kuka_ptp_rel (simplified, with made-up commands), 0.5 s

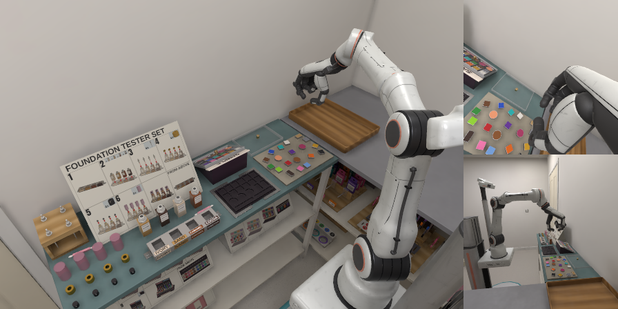R joints 37 8 82 5 71 -63, 595 -283 302, 0 -1 -100, 100 0 0, 11, tips 24 43 155, 25 90 157, 9 62 105, -14 57 94, -30 55 85. Torso joints 447. Base. Camera -45 585 930, 60 -46 -66, -61 -79 0

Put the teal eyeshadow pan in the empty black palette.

PTP_REL {A1 0.06, A2 -0.02, A3 0.30, A4 0.19, A5 -0.28, A6 -0.11}
GRIP(11.2)
SET_torso({t1 -44.4})
